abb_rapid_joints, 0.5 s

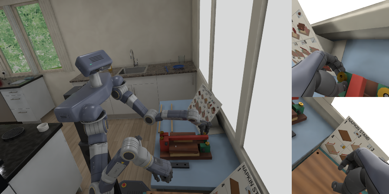R joints 73 45 -41 115 55 -105 -6, 415 -360 242, 0 0 -100, 99 17 0, 18, tips 15 24 125, 16 69 125, 7 44 74, -10 40 66, -22 39 59. L joints -18 56 -1 43 -33 -83 67, 673 117 97, 0 0 -100, -66 -75 0, 20, tips 15 -32 124, 24 -67 125, 6 -67 125, -10 -40 65, -22 -39 59. Torso joints 659. Base. Camera 487 -847 887, -18 88 -43, 98 13 -13
T_ROB_R: MoveAbsJ [73.1,45.2,-41.1,115.3,54.5,-104.9,-6.4], vmax, fine, tool0;
T_ROB_R: g_MoveTo 17.8;
T_ROB_R: Set_thumb [15.0,23.6,124.8];
T_ROB_R: Set_index [15.6,69.1,125.4];
T_ROB_R: Set_middle [6.6,43.7,73.8];
T_ROB_R: Set_ring [-9.9,40.0,65.7];
T_ROB_R: Set_little [-21.6,39.1,59.0];
T_ROB_L: MoveAbsJ [-17.7,55.5,-1.2,42.8,-32.7,-83.0,66.6], vmax, fine, tool0;
T_ROB_L: g_MoveTo 20.0;
T_ROB_L: Set_thumb [14.8,-31.6,124.2];
T_ROB_L: Set_index [24.0,-66.5,124.9];
T_ROB_L: Set_middle [6.2,-66.8,125.0];
T_ROB_L: Set_ring [-9.9,-40.0,65.3];
T_ROB_L: Set_little [-21.5,-39.0,59.2];
Set_torso [658.7];
Set_base [0.0,0.0,0.0];

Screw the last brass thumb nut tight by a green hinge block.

T_ROB_R: MoveAbsJ [73.2,45.1,-41.0,115.2,54.6,-104.9,-6.5], vmax, fine, tool0;
T_ROB_R: g_MoveTo 17.7;
T_ROB_R: Set_thumb [15.2,22.8,124.8];
T_ROB_R: Set_index [15.5,69.0,125.4];
T_ROB_R: Set_middle [6.5,43.9,73.9];
T_ROB_R: Set_ring [-9.9,39.9,65.7];
T_ROB_R: Set_little [-21.4,39.1,59.0];
T_ROB_L: MoveAbsJ [-8.9,45.5,-1.2,60.4,-6.8,-69.9,12.3], vmax, fine, tool0;
T_ROB_L: g_MoveTo 4.0;
T_ROB_L: Set_thumb [15.7,-38.4,122.0];
T_ROB_L: Set_index [23.0,-62.5,123.9];
T_ROB_L: Set_middle [6.2,-62.8,124.0];
T_ROB_L: Set_ring [-9.8,-40.1,59.4];
T_ROB_L: Set_little [-21.1,-39.7,54.9];
